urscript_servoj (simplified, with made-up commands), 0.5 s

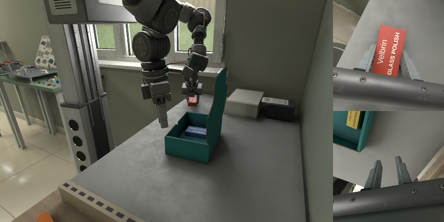R joints 82 40 -119 115 -58 -25 -51, 428 -277 976, 11 0 -99, 52 -85 6, 27. L joints 63 18 -131 83 -68 -26 84, 372 333 820, -5 47 -88, 99 11 0, 48. Torso joints 946. Base. Camera 625 -751 1224, -34 86 -39, 94 35 -3
right: servoj([1.4371, 0.6962, -2.0853, 2.0074, -1.0143, -0.4390, -0.8878])
right: rq_move(192)
left: servoj([1.1055, 0.3146, -2.2846, 1.4544, -1.1944, -0.4616, 1.4607])
left: rq_move(144)
set_torso([0.946])
set_base([0.000, 0.000, 0.0000])

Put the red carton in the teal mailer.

right: servoj([1.4336, 0.6979, -2.0858, 2.0025, -1.0095, -0.4393, -0.8947])
left: servoj([1.3025, 0.3688, -2.2661, 1.8752, -1.3345, -0.5075, 1.5060])
left: rq_move(150)
set_torso([0.947])
